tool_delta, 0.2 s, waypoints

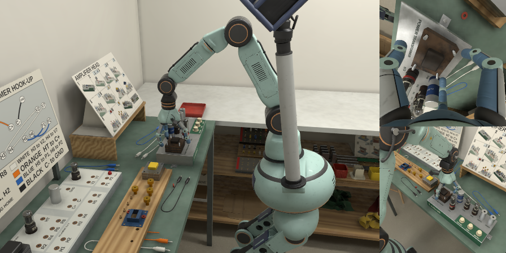R -96 717 1400, 0 100 0, -98 0 20, 104, tips 0 -82 146, 43 24 146, -43 25 146. Base. Camera 1668, -1 42 91, 100 1 0

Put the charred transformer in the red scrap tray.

R501499515500500500499t500500500i500500500m500500500 B500500500
